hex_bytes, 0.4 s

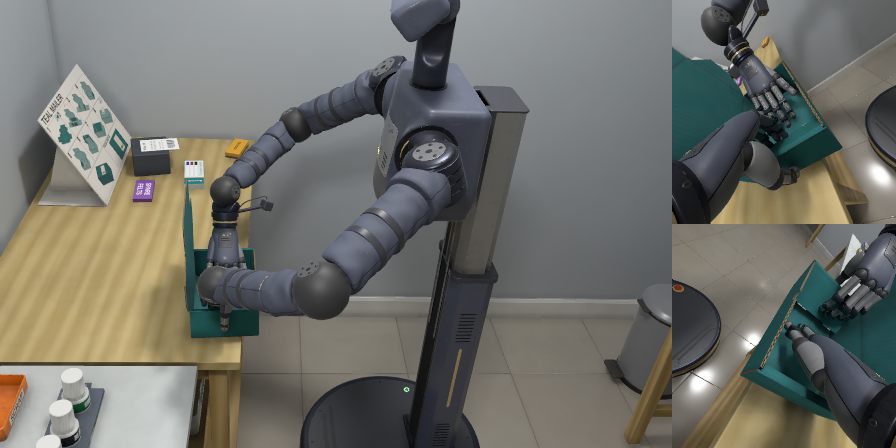R -189 1071 1379, -3 99 17, 10 17 -98, 30, tips 56 104 74, 26 143 97, 5 154 102, -18 145 97, -40 123 85. L -180 1032 1188, -1 100 9, 17 9 -98, 50, tips 15 -17 124, 21 -80 125, 4 -84 125, -13 -77 122, -28 -79 109. Base. Camera 1880, 4 54 84, 100 -7 0

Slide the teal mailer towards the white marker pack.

800800800800800800D798008008008008008007F680F7F38008008008008008007FC81787F71C7FE8008668027C78008008008008008008008007DD8007FF841800800800800
